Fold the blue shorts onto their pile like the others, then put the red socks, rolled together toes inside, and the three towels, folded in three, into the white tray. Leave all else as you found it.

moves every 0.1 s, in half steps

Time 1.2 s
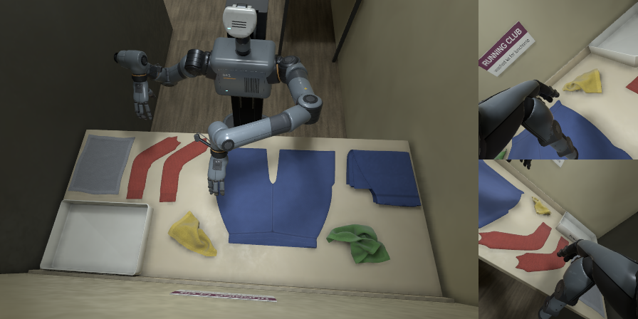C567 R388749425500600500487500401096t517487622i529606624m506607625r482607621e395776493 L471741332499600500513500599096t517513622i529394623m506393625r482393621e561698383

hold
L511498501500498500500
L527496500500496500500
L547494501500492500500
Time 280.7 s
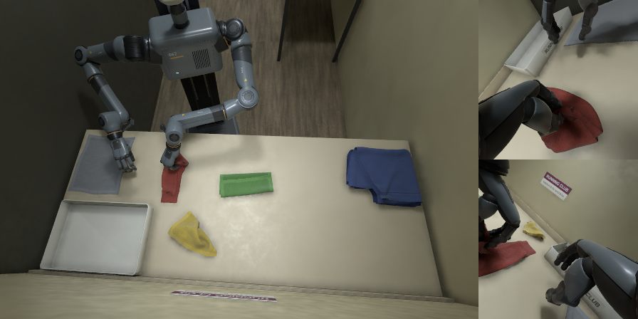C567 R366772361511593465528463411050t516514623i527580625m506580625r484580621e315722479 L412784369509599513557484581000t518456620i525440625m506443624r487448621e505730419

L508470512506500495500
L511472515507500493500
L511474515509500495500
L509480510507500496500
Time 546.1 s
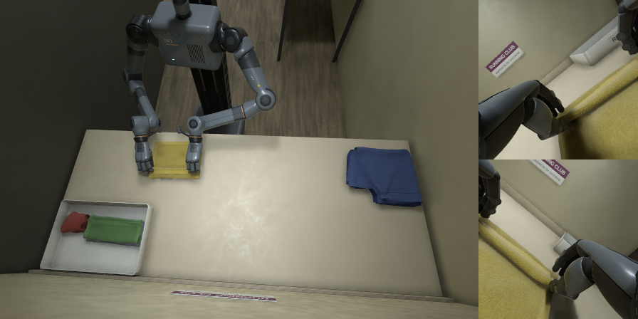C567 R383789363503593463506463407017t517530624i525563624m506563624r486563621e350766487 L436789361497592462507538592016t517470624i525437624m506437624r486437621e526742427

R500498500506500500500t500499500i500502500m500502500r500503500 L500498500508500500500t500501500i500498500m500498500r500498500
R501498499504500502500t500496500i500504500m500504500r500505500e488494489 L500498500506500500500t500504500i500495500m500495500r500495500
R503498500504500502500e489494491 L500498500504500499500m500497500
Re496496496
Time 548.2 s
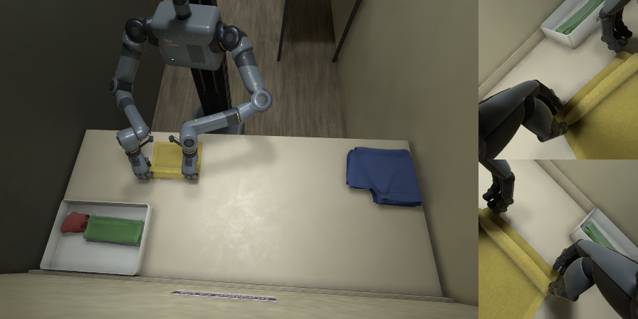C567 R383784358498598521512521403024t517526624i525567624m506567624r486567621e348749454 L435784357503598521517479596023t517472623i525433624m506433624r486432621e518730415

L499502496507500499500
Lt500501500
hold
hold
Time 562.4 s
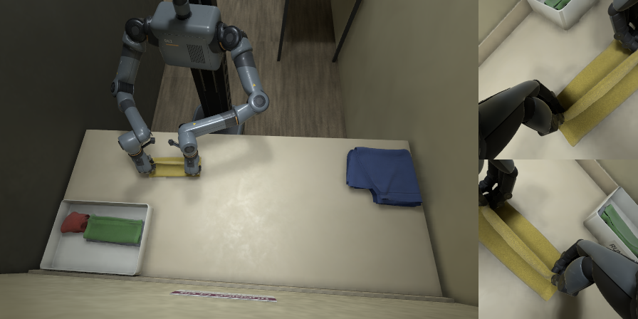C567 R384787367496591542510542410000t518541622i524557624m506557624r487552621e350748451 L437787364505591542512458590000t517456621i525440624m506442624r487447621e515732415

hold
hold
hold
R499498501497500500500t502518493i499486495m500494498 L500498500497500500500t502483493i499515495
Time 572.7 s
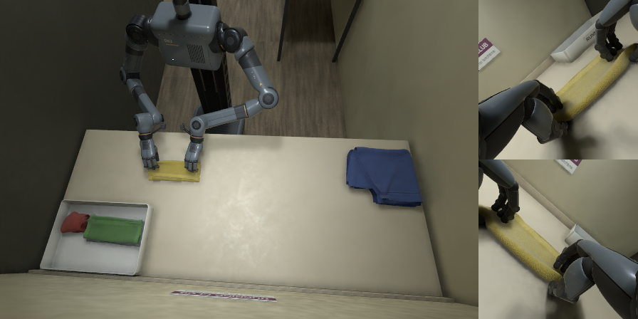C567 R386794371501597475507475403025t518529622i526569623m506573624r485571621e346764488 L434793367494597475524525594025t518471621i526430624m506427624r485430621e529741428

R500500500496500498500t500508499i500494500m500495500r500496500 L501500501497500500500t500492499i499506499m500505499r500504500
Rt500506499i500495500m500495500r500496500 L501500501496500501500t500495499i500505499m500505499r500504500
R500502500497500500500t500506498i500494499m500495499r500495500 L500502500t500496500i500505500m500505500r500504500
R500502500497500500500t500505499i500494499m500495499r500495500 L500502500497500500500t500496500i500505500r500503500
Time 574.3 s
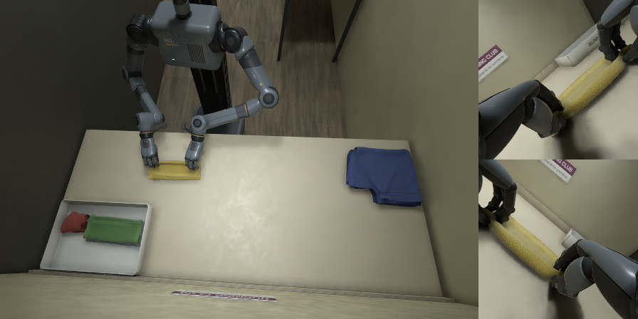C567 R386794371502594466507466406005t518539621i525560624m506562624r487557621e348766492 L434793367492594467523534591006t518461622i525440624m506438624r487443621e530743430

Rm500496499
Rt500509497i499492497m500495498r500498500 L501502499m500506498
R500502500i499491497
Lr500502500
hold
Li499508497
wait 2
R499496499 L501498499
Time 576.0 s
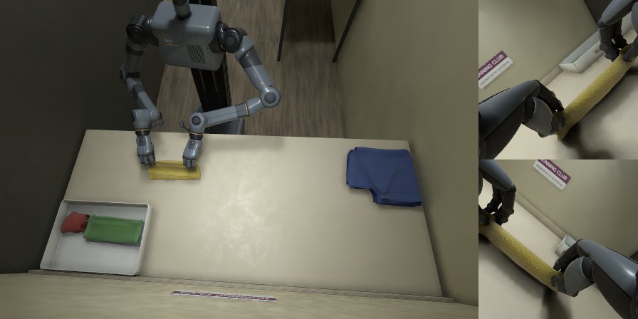C567 R386782368503593463507463407004t518539622i525560624m506561624r487555621e346765489 L433783364491593465523536590004t518461622i525441624m506440624r487445621e531739428

R499474487 L499474487
R501478489 L501478489497500500500
R500484492 L500484492
R499492496 L500492494
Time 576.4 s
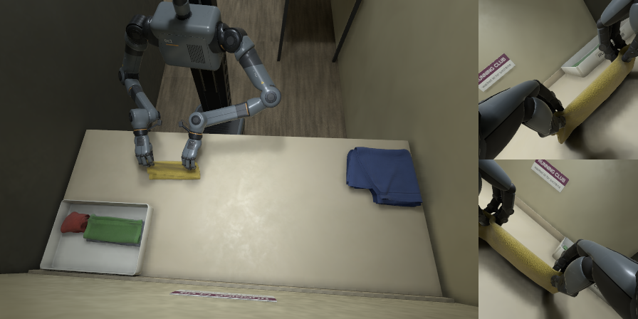C567 R386778366503593463507463407004t518539622i525560624m506561624r487555621e345764486 L433778362491593464523537590004t518461622i525441624m506440624r487445621e531737427

R499498499
R500500500497498500500 L500500500
hold
R499500501500500500500
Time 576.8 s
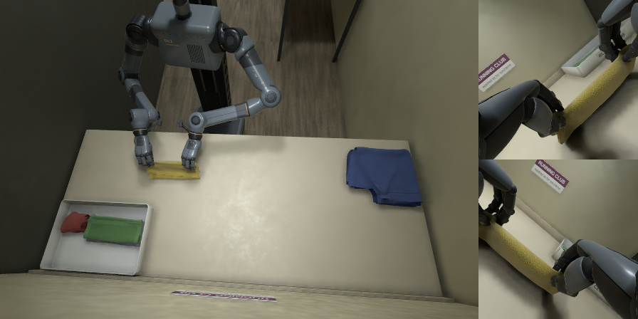C567 R386778366503593462508462408004t518539622i525560624m506561624r487555621e345763486 L433778362491593464523537590004t518461622i525441624m506440624r487445621e531737426

hold
hold
R500492497e493492493 L500492497
R499484493 L500484494
R498474489 L499474490
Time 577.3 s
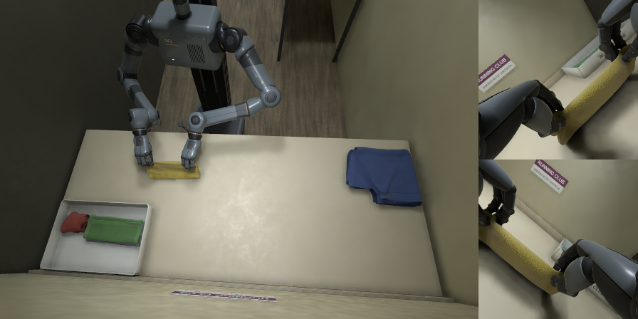C567 R386777365503593462508462408004t518539622i525560624m506561624r487555621e344762485 L433777361491593464523537590004t518461622i525441624m506440624r487445621e531736426

R496468487500498500500 L498468489
R497466484 L495464486
R495466483501498501500 L495466486e498482486
R494466481 L494468484e495482486
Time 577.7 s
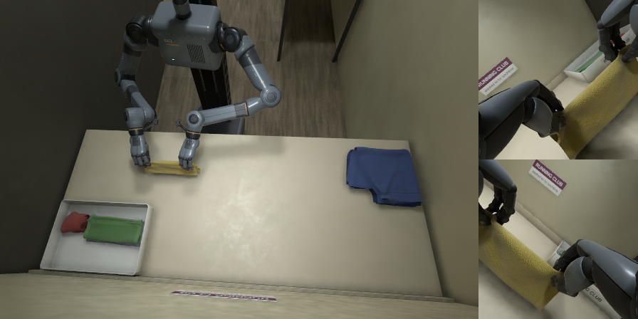C567 R385770361503593463509463408004t518539622i525560624m506561624r487555621e342760479 L432770358491593464523537590004t518461622i525441624m506440624r487445621e530733424

R492468483500498500500 L492466483e492486485
R488470484 L488468484499498501500e487490485
R484470482500498500500 L482470486
R478470482 L479472486500498500500
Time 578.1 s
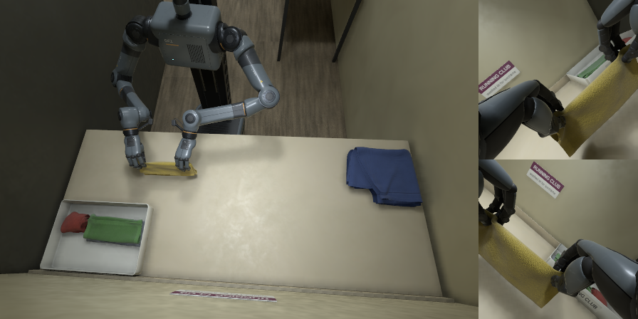C567 R383764358504593463510463408004t518539622i525560624m506561624r487555621e340756475 L430764355490593464522538590004t518461622i525441624m506440624r487445621e527731420

R477474483500498500500 L479474486t501490496
R477476483 L477476486500498500500
R475476482500498500500 L475476487
R474480483500498500500 L474478486499498499500
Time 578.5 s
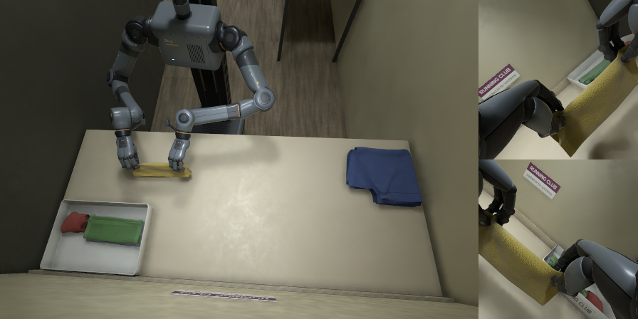C567 R377757354504593463511463408004t518539622i525559624m506561624r487555621e337752471 L425757352491593464521537590004t518461622i525441624m506440624r487445621e522730417

R473480482 L472480484
R471482480499498499500 L473484482499498501500
R473486479500496500500 L473484482499498501500
R473486479 L471486483500498500500
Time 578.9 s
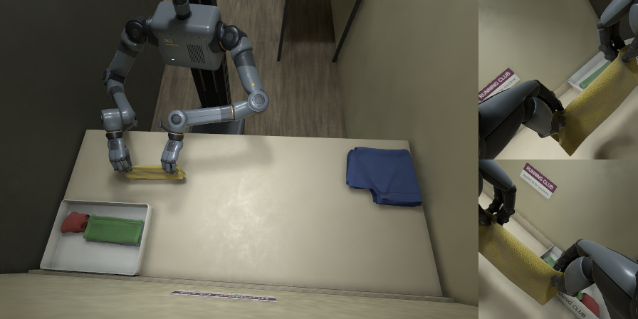C567 R371754349505593463513463408004t518539622i525559624m506561624r487555621e335749469 L418754348492593463520538590004t518461622i525441624m506440624r487445621e515729413

R470486479500498500500 L471486483500498500500e468488483
R471488480 L471488483500498500500
R470490481500498500500 L471490483500498500500
R468490480 L470492484500498500500
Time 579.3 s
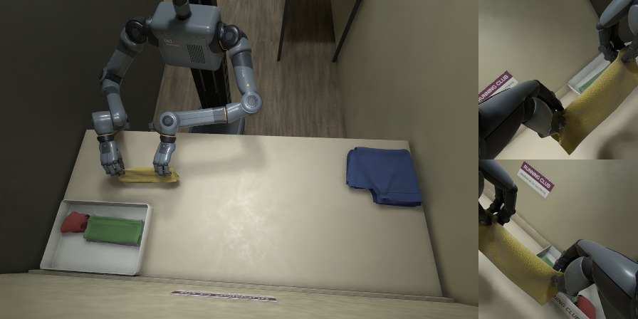C567 R364751345506593464514463408004t518539622i525559624m506561624r487555621e333745466 L412751344493593464518537591005t518461622i525441624m506440624r487445621e507727410

R468492480497498500500 L470492484
R475494485 L475494487499498501500
R482496489 L483496491
R492498494 L492498497
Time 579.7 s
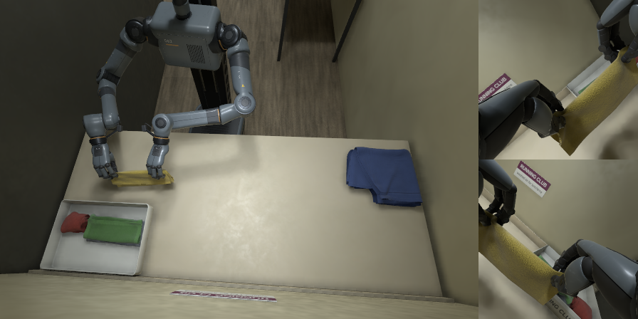C567 R359750341506593463515462409004t518539622i525559624m506561624r487555621e332743465 L406750341493593463517538591005t518461622i525441624m506440624r487445621e501726409

L499500499
hold
hold
hold
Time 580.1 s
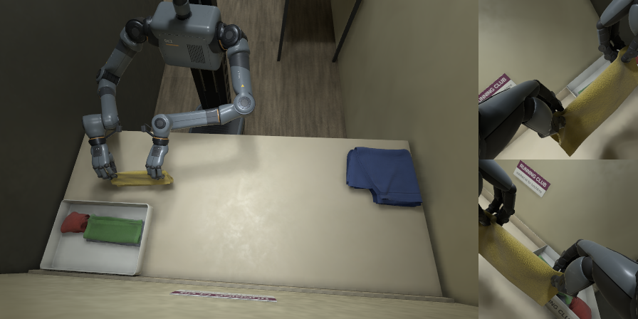C567 R359750341506593463515462409004t518539622i525559624m506561624r487555621e332742464 L406750341492593463517538591004t518461622i525441624m506440624r487445621e501726408

hold
hold
hold
hold
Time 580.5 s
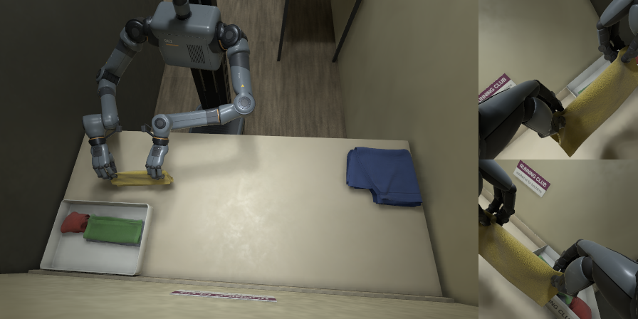C567 R359750341506593463515462409004t518539622i525559624m506561624r487555621e332742464 L406750341492593463517538591004t518461622i525441624m506440624r487445621e501726409

hold
hold
hold
hold
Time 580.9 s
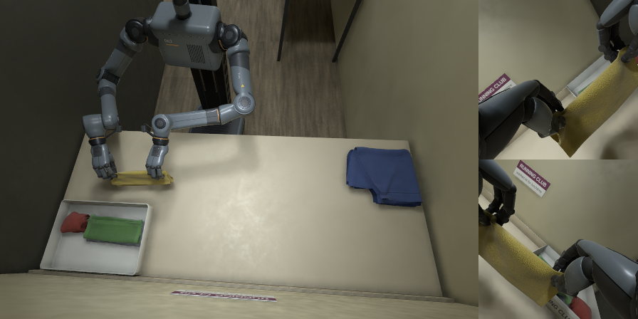C567 R359750341506593463515462409004t518539622i525559624m506561624r487555621e332742464 L406750341492593463517538591004t518461622i525441624m506440624r487445621e501726409

B505500499
B516500495
B530500491
R498508491503498500500 L498506491501500499500 B542499486
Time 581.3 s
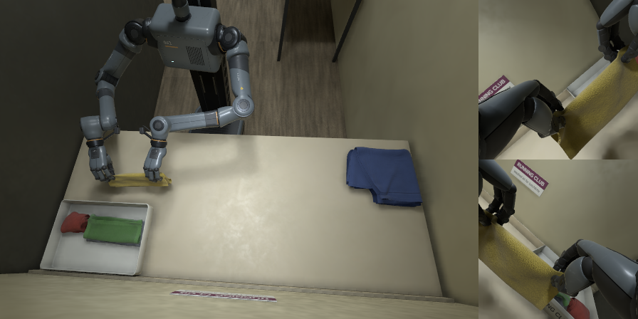C567 R356749337505592462514462409004t518539622i525559624m506561624r487555621e330742459 L404749336492592462518538591004t518461622i525441624m506440624r487445621e499726401

B550499484
B555499483
B555499485
B551499485
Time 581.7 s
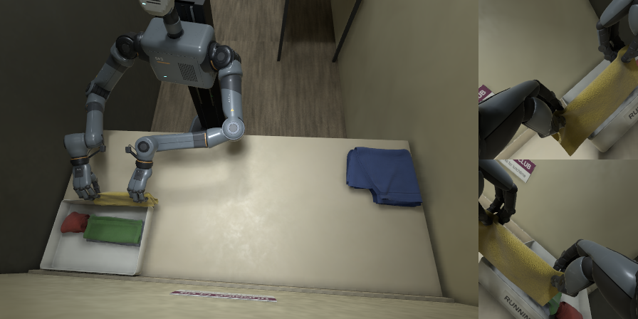C567 R342750317504593463510463408004t518539622i525559624m506561624r487555621e323742442 L390750314491593464523538590004t518461622i525441624m506440624r487445621e488726376

B544499488
B533500491
B519500496
L504494507
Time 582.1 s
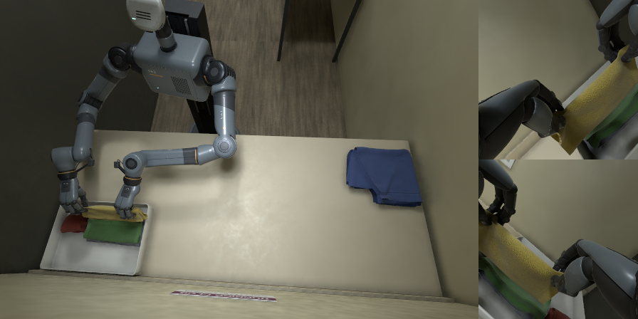C567 R334751305503593464508463407004t518539622i525559624m506561624r487555621e318742431 L381751300490593464525537589004t518461622i525441624m506440624r487445621e482726360

hold
hold
hold
hold
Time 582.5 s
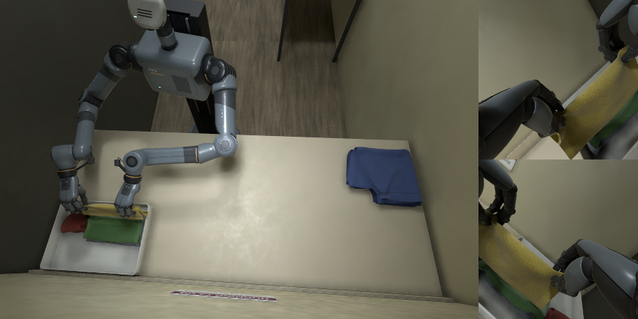C567 R334750306503593463508463408004t518539622i525559624m506561624r487555621e318742431 L382750302489593464525538589004t518461622i525441624m506440624r487445621e482726360

hold
hold
hold
hold
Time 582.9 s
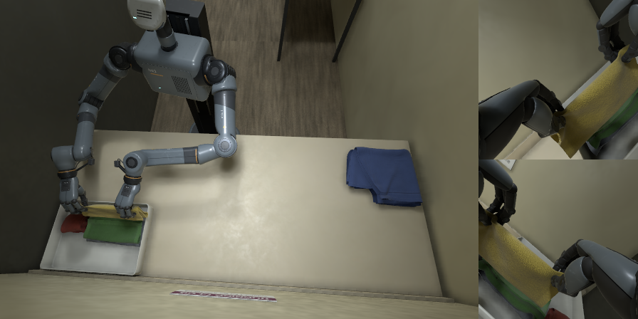C567 R334750306503593463508463407004t518539622i525559624m506561624r487555621e319742431 L382750302490593464525538589004t518461622i525441624m506440624r487445621e482726360

hold
hold
hold
hold
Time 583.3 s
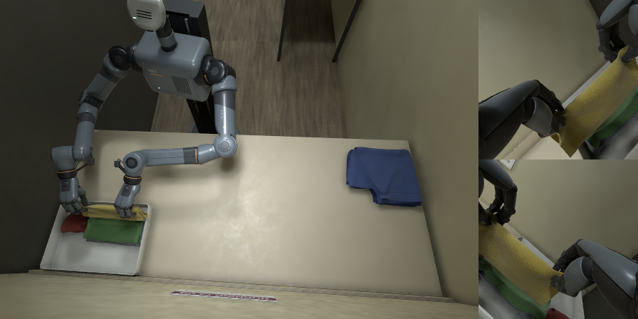C567 R334750306503593463508463407004t518539622i525559624m506561624r487555621e319742431 L382750301490593464525538589004t518461622i525441624m506440624r487445621e482726360

hold
hold
hold
hold
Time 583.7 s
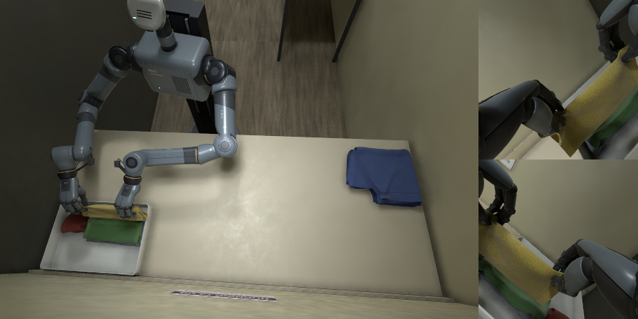C567 R334750306503593463508463407004t518539622i525559624m506561624r487555621e319742431 L382750301490593464525538589004t518461622i525441624m506440624r487445621e482726360

hold
hold
hold
hold
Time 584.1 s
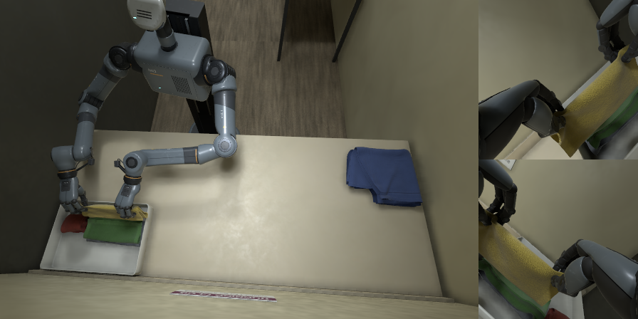C567 R334750306503593463508463407004t518539622i525559624m506561624r487555621e319742431 L382750301490593464525538589004t518461622i525441624m506440624r487445621e482726360

R497500494 L497500494
R494500487 L494500487
R490500480 L487500479
R484500474497500500500 L484500474497500500500
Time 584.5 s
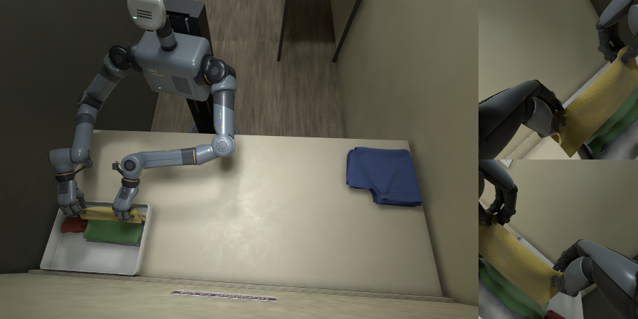C567 R333750302503593463508463407004t518539622i525559624m506561624r487555621e319741429 L380750298490593464525538589004t518461622i525441624m506440624r487445621e480726360

R483500472 L485500471
R483500472497500500500 L485500471499500501500
R485502471 L485502471499500501500
R485502471497502500500 L485502471
